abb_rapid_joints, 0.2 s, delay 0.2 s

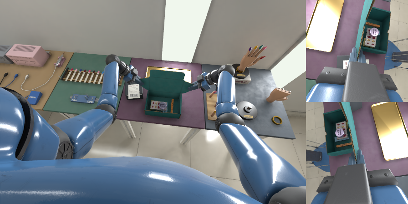R joints 3 38 50 40 -93 -97, 638 -99 157, -5 64 -77, 100 7 0, 6. L joints 15 28 67 40 -99 -92, 606 210 158, 9 -64 -77, -99 -14 0, 6. Torso joints 775. Base. Camera 94 15 883, 47 11 -88, 23 -97 0
T_ROB_R: MoveAbsJ [2.7,38.1,49.9,39.7,-92.9,-96.6], vmax, fine, tool0;
T_ROB_R: g_MoveTo 6.4;
T_ROB_L: MoveAbsJ [15.1,28.3,66.8,40.2,-98.5,-92.4], vmax, fine, tool0;
T_ROB_L: g_MoveTo 6.4;
Set_torso [775.3];
Set_base [0.0,0.0,0.0];

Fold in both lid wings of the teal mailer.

T_ROB_R: MoveAbsJ [2.5,26.8,69.3,39.4,-88.9,-79.3], vmax, fine, tool0;
T_ROB_R: g_MoveTo 3.4;
T_ROB_L: MoveAbsJ [15.0,18.8,81.5,39.6,-92.4,-77.1], vmax, fine, tool0;
T_ROB_L: g_MoveTo 3.4;
Set_base [0.1,0.0,0.0];
